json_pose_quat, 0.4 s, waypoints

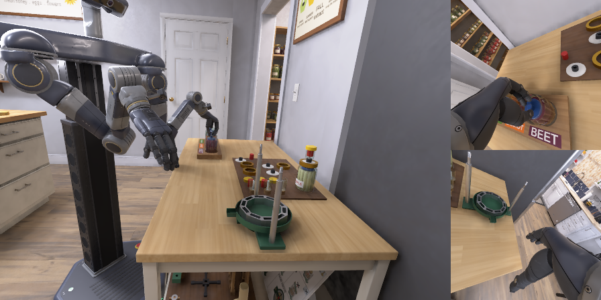R 475 -77 209, 0 0 -100, 100 0 0, 96, tips 15 -12 123, 21 106 124, 4 106 125, -13 107 122, -28 104 102. L 172 545 141, 0 0 -100, -27 -96 0, 15, tips 14 -32 125, 23 -63 126, 6 -61 126, -10 -43 56, -22 -42 51. Base. Camera 927 -436 406, -53 80 -28, 82 56 5
{"right": {"position": [0.475, -0.077, 0.209], "rotation": [0.000, -0.707, -0.707, 0.001], "gripper": 0.096, "thumb": [0.015, -0.012, 0.123], "index": [0.021, 0.106, 0.124], "middle": [0.004, 0.106, 0.125], "ring": [-0.013, 0.107, 0.122], "little": [-0.028, 0.104, 0.102]}, "left": {"position": [0.172, 0.545, 0.141], "rotation": [0.000, 0.991, -0.137, 0.002], "gripper": 0.015, "thumb": [0.014, -0.032, 0.125], "index": [0.023, -0.063, 0.126], "middle": [0.006, -0.061, 0.126], "ring": [-0.010, -0.043, 0.056], "little": [-0.022, -0.042, 0.051]}, "base": [0.000, 0.000, 0.000]}

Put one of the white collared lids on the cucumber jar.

{"left": {"position": [0.207, 0.543, 0.161], "rotation": [0.000, 0.986, -0.168, 0.001], "gripper": 0.038, "thumb": [0.015, -0.020, 0.124], "index": [0.024, -0.073, 0.126], "middle": [0.006, -0.074, 0.126], "ring": [-0.010, -0.041, 0.064], "little": [-0.021, -0.040, 0.056]}}
